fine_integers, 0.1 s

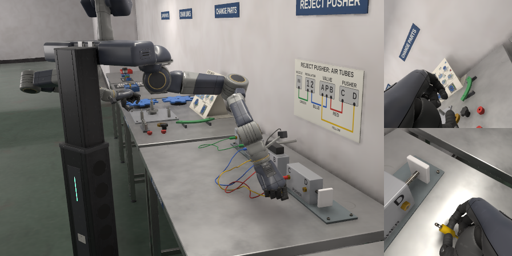R 145 -680 44, 44 10 -89, -47 -82 -32, 0, tips 17 37 105, 19 58 107, 7 45 62, -10 43 56, -22 41 51. L 451 320 192, 61 0 -79, -75 31 -58, 11, tips 17 -29 106, 17 -65 107, 6 -43 74, -10 -40 66, -22 -39 60. Base. Camera -1034 -1298 631, 74 62 -25, 63 -77 -4
14518,-68015,4362,-27362,8071,-5886,0,1741,3711,10465,1873,5756,10695,653,4484,6235,-1007,4252,5620,-2170,4137,5097,45072,32011,19233,-15019,20745,-5172,1081,1747,-2852,10636,1747,-6529,10749,597,-4335,7366,-1013,-3995,6637,-2165,-3935,5991,0,0,0

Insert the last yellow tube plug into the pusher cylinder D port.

14518,-68111,4342,-27363,8084,-5880,51,2075,5844,9037,2368,3468,9017,653,4486,6227,-1056,4205,5664,-2099,4052,5167,45039,32010,19244,-15021,20745,-5184,1082,1745,-2869,10634,1733,-6481,10739,607,-4281,7382,-1014,-3995,6644,-2145,-3944,5992,4,0,0
